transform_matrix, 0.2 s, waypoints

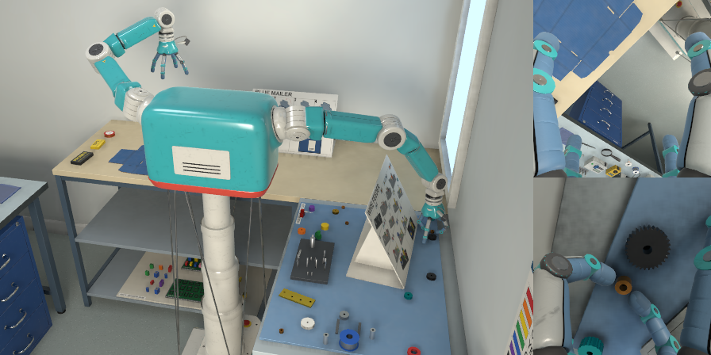R 178 -786 9, -7 -11 -99, 38 92 -13, 20, tips 0 -17 112, 92 0 113, 0 17 111, -93 0 111. L 416 308 486, 0 0 -100, 0 -100 0, 126, tips 0 73 123, 73 0 123, 0 -73 123, -73 0 123. Base. Camera -1553 -523 1175, 85 18 -49, 21 -98 0
right matrix: -0.922 0.379 -0.074 0.178 0.385 0.916 -0.111 -0.786 0.026 -0.131 -0.991 0.009; gripper: 0.020; thumb: 0.000 -0.017 0.112; index: 0.092 0.000 0.113; middle: 0.000 0.017 0.111; ring: -0.093 0.000 0.111
left matrix: 1.000 -0.001 -0.002 0.416 -0.001 -1.000 -0.002 0.308 -0.002 0.002 -1.000 0.486; gripper: 0.126; thumb: 0.000 0.073 0.123; index: 0.073 0.000 0.123; middle: 0.000 -0.073 0.123; ring: -0.073 0.000 0.123
base: 0.000 0.000 0.000

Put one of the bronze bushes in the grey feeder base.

right matrix: -0.922 0.379 -0.074 0.178 0.386 0.916 -0.111 -0.786 0.026 -0.131 -0.991 0.009; gripper: 0.012; thumb: 0.000 -0.012 0.111; index: 0.097 0.000 0.109; middle: 0.000 0.012 0.111; ring: -0.096 0.000 0.109
left matrix: 1.000 -0.001 -0.002 0.416 -0.001 -1.000 -0.001 0.308 -0.002 0.001 -1.000 0.486
base: 0.000 0.000 -0.001
